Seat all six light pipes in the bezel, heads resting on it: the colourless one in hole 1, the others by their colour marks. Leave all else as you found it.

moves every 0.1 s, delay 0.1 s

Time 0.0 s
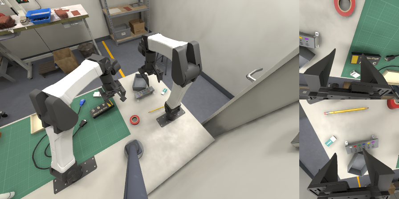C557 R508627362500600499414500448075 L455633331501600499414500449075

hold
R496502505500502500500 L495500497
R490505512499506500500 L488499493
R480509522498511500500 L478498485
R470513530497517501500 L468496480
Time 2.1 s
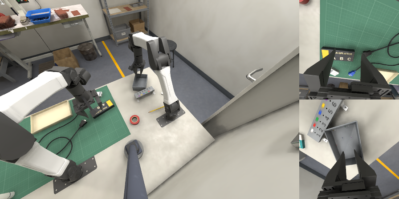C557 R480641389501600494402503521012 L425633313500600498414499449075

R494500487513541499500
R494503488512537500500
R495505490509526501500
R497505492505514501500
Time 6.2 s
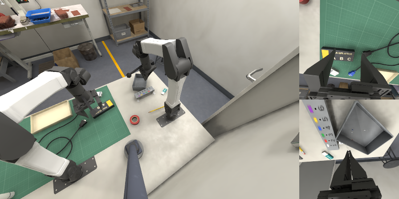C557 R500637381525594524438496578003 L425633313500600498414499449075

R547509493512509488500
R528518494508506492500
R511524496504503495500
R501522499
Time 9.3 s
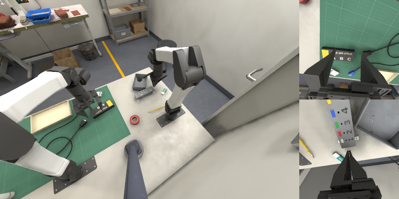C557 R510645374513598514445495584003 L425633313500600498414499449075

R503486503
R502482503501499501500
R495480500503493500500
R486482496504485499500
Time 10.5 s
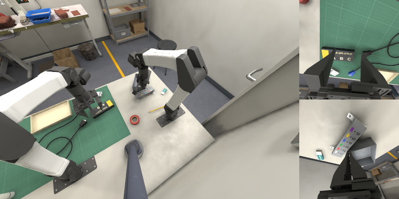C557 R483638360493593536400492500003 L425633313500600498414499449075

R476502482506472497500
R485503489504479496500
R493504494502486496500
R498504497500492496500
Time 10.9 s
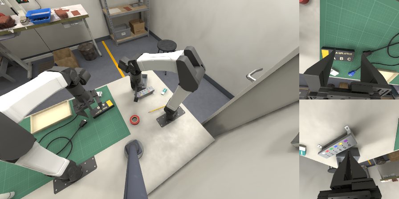C557 R478639356487592537403497474003 L425633313500600498414499449075

R499502500500496498500
hold
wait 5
R498499502500502501500
R498498503500504502500
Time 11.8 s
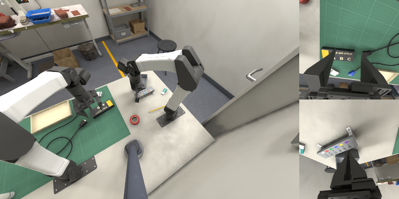C557 R479640356488592537404498473003 L425633313500600498414499449075

R498498502500504502500
R498499502500503502500
hold
R498499502
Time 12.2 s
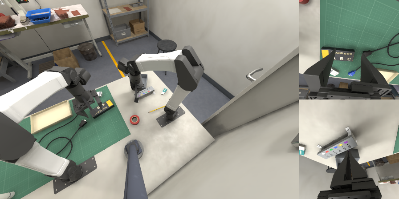C557 R478639356488592537403496477003 L425633313500600498414499449075

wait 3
R499501501500500500500
R499503501500499498500
R500505501499499498500
R500506502499500498500
R499505501499500498500
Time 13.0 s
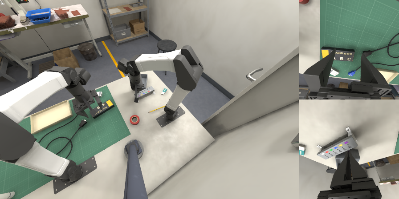C557 R479641356489593536403498476003 L425633313500600498414499449075

R499506501
R500506501499500498500
hold
hold
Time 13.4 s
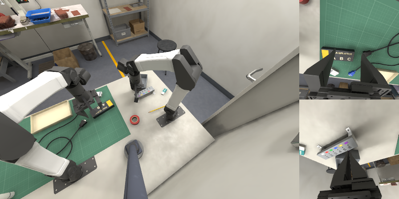C557 R478641356490593536403498476003 L425633313500600498414499449075

R499501501500500500500
R499497501501500502500
R499494501502500503500
R499493501
hold
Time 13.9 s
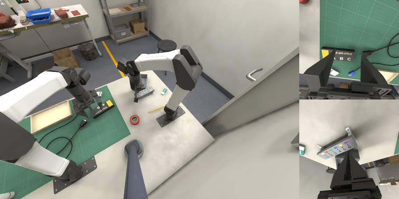C557 R478639356488592537403497476003 L425633313500600498414499449075

R499497501501500502500
R499497500
hold
hold
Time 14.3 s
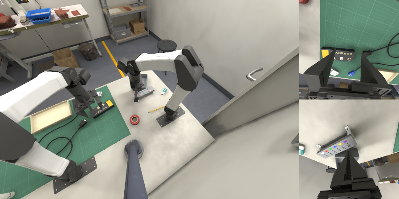C557 R478639356487592537403496476003 L425633313500600498414499449075

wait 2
R500500499501498500500
R500500498501496499500
R500500498501494498500
R501500498501494498500
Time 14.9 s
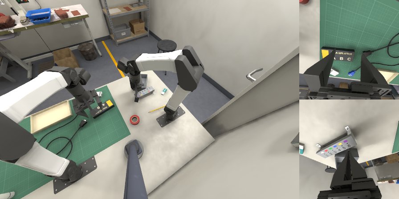C557 R478639356487592537404497472003 L425633313500600498414499449075

hold
R501499500500497499500
hold
R500499499
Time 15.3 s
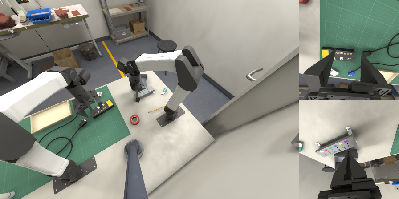C557 R478639356487592537405499468003 L425633313500600498414499449075

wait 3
R499503500500501499500
R499507499499501498500
R500508499498501498500
R500507500499501498500
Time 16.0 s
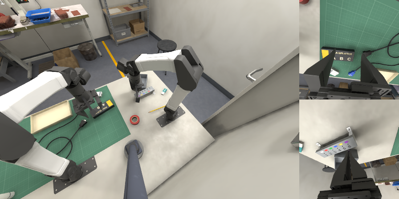C557 R478640356488592536405500469003 L425633313500600498414499449075

R500507499499500497500
R501507499
R500505499499500498500
hold
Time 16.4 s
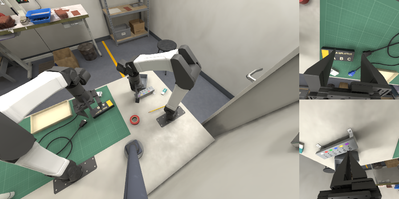C557 R478642355490593535405502469003 L425633313500600498414499449075

hold
R501502500498500502500
R502501502498500504500
R502503501497499505500
R501506501497499505500
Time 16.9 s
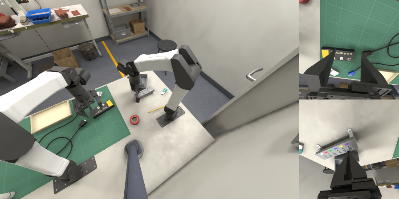C557 R479642356488593534405499469003 L425633313500600498414499449075

R501511500498500503500
R501514499499500500500
R501512499499500499500
R502510499
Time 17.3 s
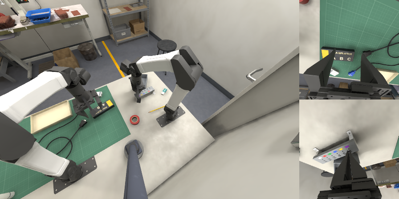C557 R479646356485594532405495469003 L425633313500600498414499449075

R501507499
hold
hold
R502505499499500499509
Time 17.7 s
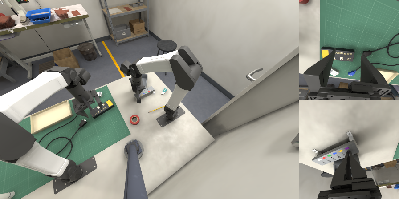C557 R479646356485594532405495469003 L425633313500600498414499449075

hold
hold
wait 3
R502497499500500500500
R500489500501500501500
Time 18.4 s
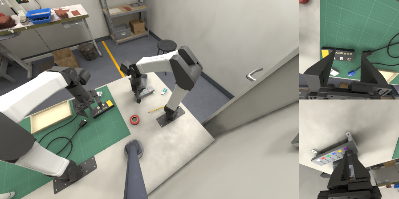C557 R478646356484594531405494469012 L425633313500600498414499449075

R499483502
R498479507501500501500
R498482518499499499500
R501488532497497495500
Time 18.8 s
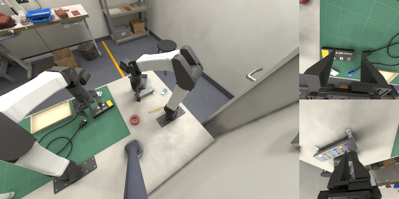C557 R478641358484594531405495468012 L425633313500600498414499449075

R503494549494496492500
R504499559492495491500
R505503560491496492500
R505506550492496494500
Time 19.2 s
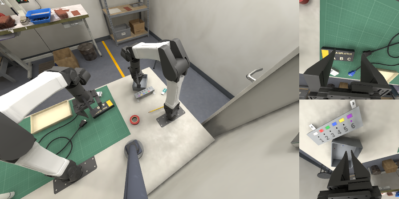C557 R479640380492597523407501463012 L425633313500600498414499449075

R505507533493498496500
R504507518
R503505508497500498500
hold
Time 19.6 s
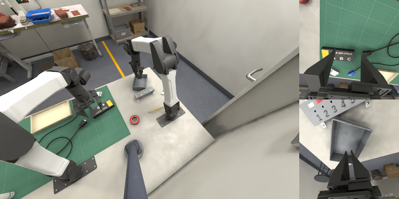C557 R480641389495598517408502461012 L425633313500600498414499449075

R500502501
hold
hold
R501507500499499500500
R501513501
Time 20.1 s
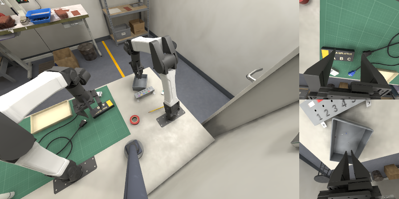C557 R481642389495598517408502461012 L425633313500600498414499449075

R501525501
R500534501499499499500
R501538499
R502534499
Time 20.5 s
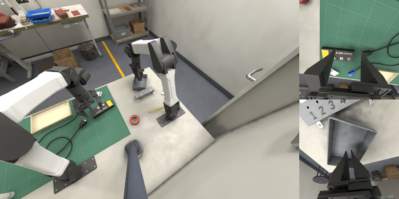C557 R480650390495598517408502460012 L425633313500600498414499449075

R503524499
R502515499
hold
R502509499
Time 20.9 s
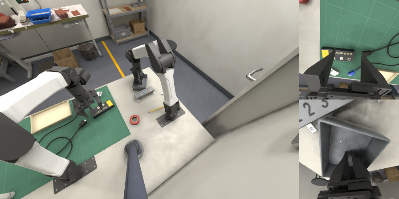C557 R480657390495598517408502460012 L425633313500600498414499449075

hold
hold
R502509499499500499497
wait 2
R502509499499500499497
hold
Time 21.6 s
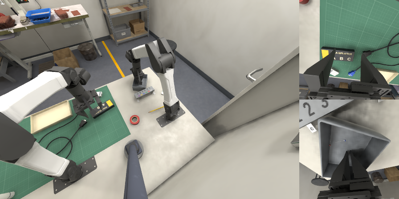C557 R480656390495598517408502460003 L425633313500600498414499449075

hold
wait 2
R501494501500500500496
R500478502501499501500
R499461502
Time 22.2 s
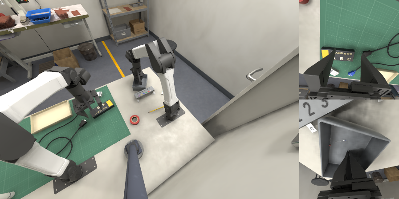C557 R481655390495598517408502460003 L425633313500600498414499449075

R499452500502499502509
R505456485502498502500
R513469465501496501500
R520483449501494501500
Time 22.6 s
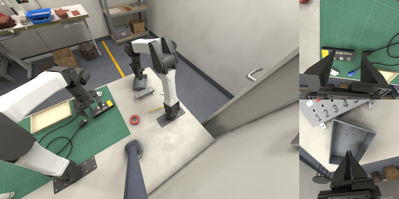C557 R482641386494598517409502458004 L425633313500600498414499449075

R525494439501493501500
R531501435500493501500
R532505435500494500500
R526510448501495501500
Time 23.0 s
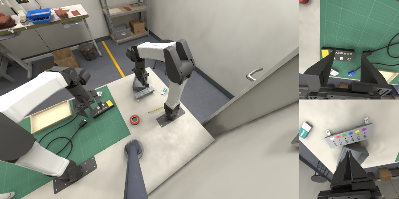C557 R492638362492598516413501450003 L425633313500600498414499449075

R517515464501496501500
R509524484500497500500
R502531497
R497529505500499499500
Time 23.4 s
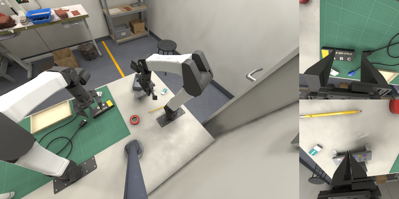C557 R498645350491598516416501446003 L425633313500600498414499449075

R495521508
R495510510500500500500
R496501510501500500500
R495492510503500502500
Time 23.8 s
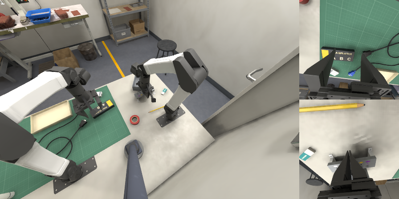C557 R496652353491598516416501446003 L425633313500600498414499449075

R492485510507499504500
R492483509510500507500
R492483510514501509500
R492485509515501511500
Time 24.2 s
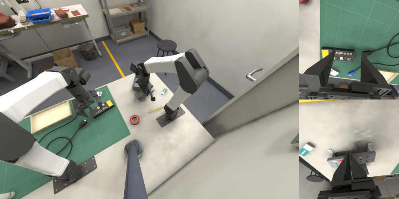C557 R494647356486596524416502446004 L425633313500600498414499449075

R493489507513500510500
R495493506510500507500
R497496505506500504500
R498498503504500503500
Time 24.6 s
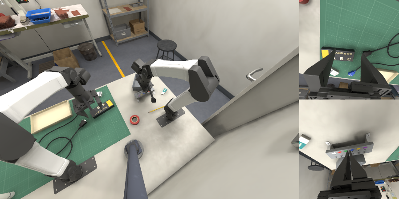C557 R492643358477589539416501446003 L425633313500600498414499449075

hold
hold
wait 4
R499495500501500501507
R500491497
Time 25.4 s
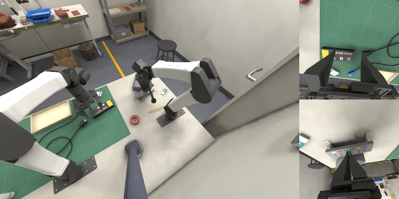C557 R492643358476589540416501446003 L425633313500600498414499449075

R501484497501500502500
R501479499502502502500
R504481505501509501500
R509488512499518500500
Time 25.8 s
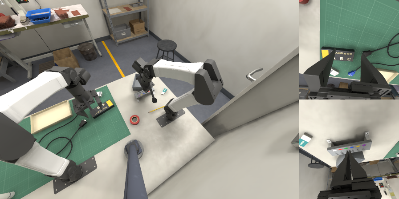C557 R493638357476588541415501448003 L425633313500600498414499449075

R514495520499529501500
R517500527500539502500
R517503527501540503500
R514503523501535503500
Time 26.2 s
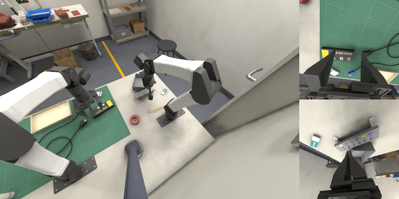C557 R500637366495588547400498493003 L425633313500600498414499449075

R509503516501523502500
R503501509500513501500
hold
R500499503
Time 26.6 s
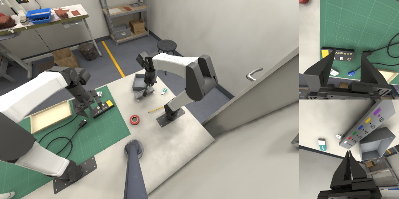C557 R502638370503588547401496514003 L425633313500600498414499449075

hold
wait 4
R500499502500502500500
R500498502501503501500
R501498503
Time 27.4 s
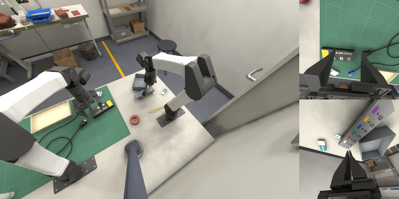C557 R502638370503588547401496515003 L425633313500600498414499449075

R501498503501502501500
hold
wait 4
R500500501500501500500
R500503500499502499500
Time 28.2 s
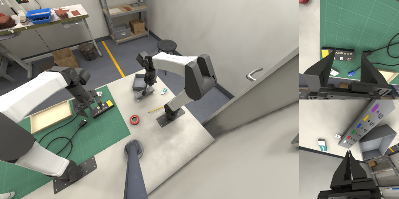C557 R502638370504588547401495516003 L425633313500600498414499449075

R501505500498502499500
R501506501497501498500
R500506500497500498500
R500506500498500498500
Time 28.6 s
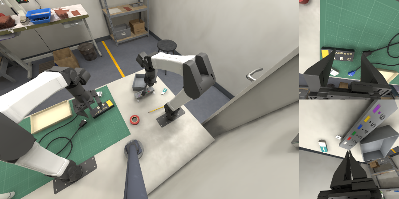C557 R502641370506589544402498517003 L425633313500600498414499449075

R500503501
hold
hold
R500501500501500501500
R500501500502500503500
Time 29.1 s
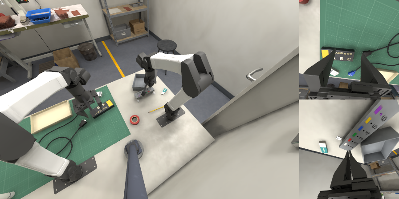C557 R502641370506590544402498517003 L425633313500600498414499449075

R500503500502500503500
R499506500502500503500
R499511500
R500514500500500500500
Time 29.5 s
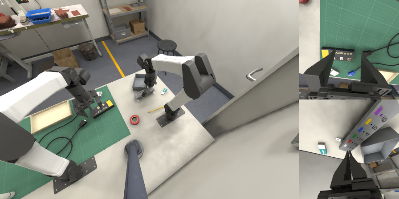C557 R502643370504589546402495517003 L425633313500600498414499449075

R500512500
R500509501
hold
hold
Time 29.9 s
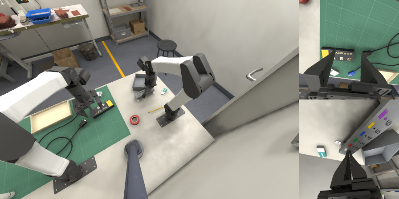C557 R502646370504589546402495517003 L425633313500600498414499449075

R499504500500500500510
R499504501500500500509
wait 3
R502505499
hold
hold
R500497500500500500500
R498490502501499501500
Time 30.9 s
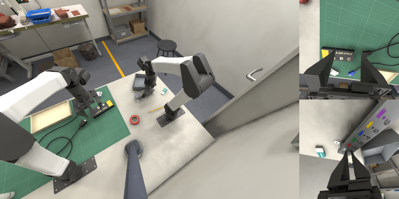C557 R502646370503589546402494517012 L425633313500600498414499449075

R498483503
R497478503501497500500
R495481504499490497500
R493487504496480494500
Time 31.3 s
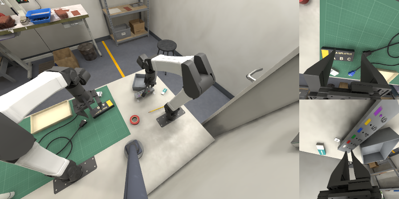C557 R501641371503589546401496514012 L425633313500600498414499449075

R489494505492468489500
R487498506490458487500
R485500507490453487500
R485500506491451488500
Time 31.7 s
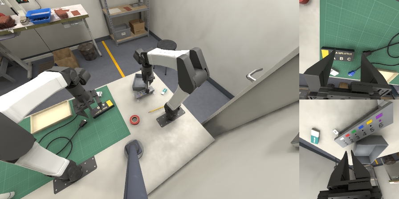C557 R497639373496593537405509469012 L425633313500600498414499449075

R484500506492450489500
R485501506492449490500
R485501506493450492500
R485500506494450494500
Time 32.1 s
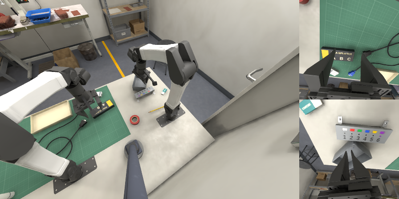C557 R491639376490597522448514416012 L425633313500600498414499449075

R486499506495449497500
R487500507495450498500
R488503508496457500500
R489505509497466501500
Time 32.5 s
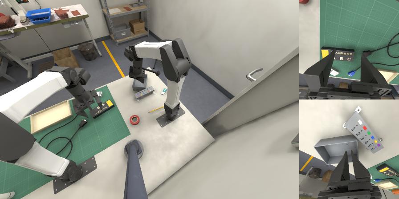C557 R486639379484598507513509401012 L425633313500600498414499449075

R490505507498478501500
R492505506499488501500
R495503504500495500500
R497502502
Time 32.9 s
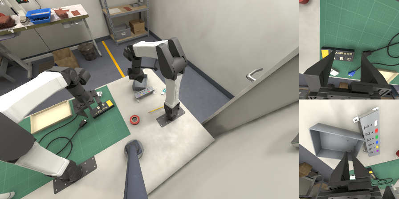C557 R483641381482598500539508408012 L425633313500600498414499449075

hold
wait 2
R499506500500499500500
R499512499
R500523499499499500500
